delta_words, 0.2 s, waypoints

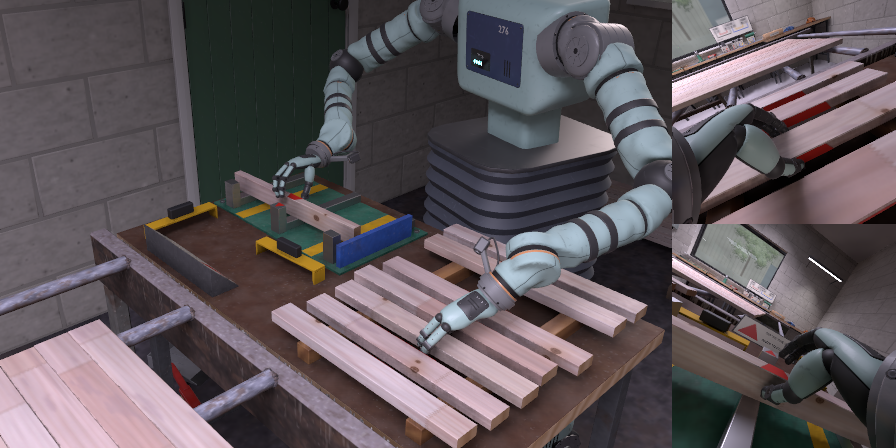R -96 638 1407, -24 80 -55, -72 -52 -45, 46, tips 13 10 104, 18 69 105, 3 68 106. L 161 663 911, -36 88 31, 72 5 69, 36, tips 12 -15 104, 18 -63 105, 3 -63 105. Base. Camera 705, 0 45 89, 100 -1 0

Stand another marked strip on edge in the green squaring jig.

R left 6 near 10 tipnear 1 cw 1 tipleft 2 open 1t500499500i500500500m501501500 L right 0 tipaway 0 close 15t504460484i499527490m500515496 B500500500
